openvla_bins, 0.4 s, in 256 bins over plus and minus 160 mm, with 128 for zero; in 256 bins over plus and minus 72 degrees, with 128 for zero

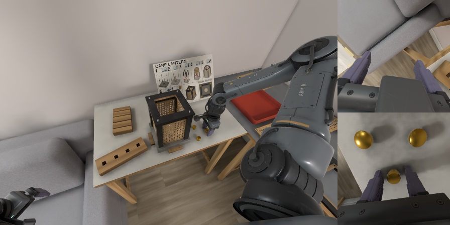R 228 106 795, 0 66 75, -34 -71 62, 46. L -469 327 452, -19 51 84, 45 -72 53, 94. Base. Head -63 48. Camera 682, 0 -66 -75

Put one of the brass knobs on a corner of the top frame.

128 128 128 128 128 128 17 128 128 128 128 128 128 255 128 128 128 128 128
